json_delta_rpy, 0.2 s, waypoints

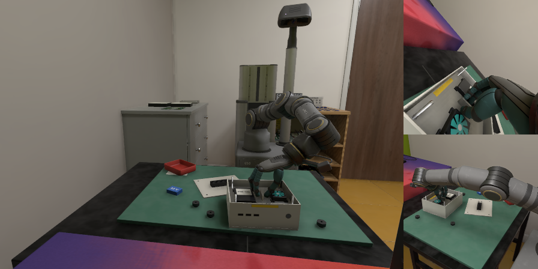R 625 -11 736, 2 -22 -98, 14 -97 22, 13, tips 13 27 104, 20 52 105, 5 52 105. Base. Camera 1182 -65 1010, -96 -19 -21, -20 98 0

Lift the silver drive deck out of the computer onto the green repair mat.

{"arm": {"position": {"x": 0.1, "y": 0.0, "z": -0.1}, "grip": 0.13, "thumb": {"thumb_x": 0.0, "thumb_y": 2.7, "thumb_z": 0.3}, "index": {"index_x": 0.1, "index_y": -1.9, "index_z": 0.0}, "middle": {"middle_x": 0.0, "middle_y": -1.9, "middle_z": 0.0}}, "base": {"forward": 0.0, "left": -0.1, "turn_left": 0.0}}
